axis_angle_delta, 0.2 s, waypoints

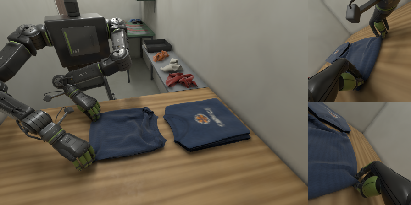R 630 -136 18, 16 14 -98, 74 63 21, 0, tips 17 40 123, 25 55 126, 2 49 125, -12 47 121, -28 50 109. L 409 -80 19, 18 13 -97, -80 -56 -22, 0, tips 14 -47 124, 16 -61 127, 4 -59 126, -13 -49 120, -28 -53 109. Base. Camera 1016 -77 547, -68 39 -62, 49 87 2

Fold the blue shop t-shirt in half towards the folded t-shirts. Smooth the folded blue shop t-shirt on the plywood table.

right position: -0.1 -0.1 -0.6; rotation: -0.43 0.83 0.35 0.7; thumb: 0.2 3.1 -1.6; index: -0.6 -2.0 -0.9; middle: 0.3 -1.0 -0.6; ring: 0.0 0.1 0.0; little: 0.0 0.0 0.0
left position: -0.1 0.1 -0.4; rotation: -0.44 0.66 0.60 0.5; thumb: 0.6 -3.3 -1.8; index: 0.3 2.4 -0.9; middle: 0.1 1.2 -0.5; ring: 0.1 0.1 0.0; little: 0.0 0.1 0.0
base: 0.0 0.0 0.0
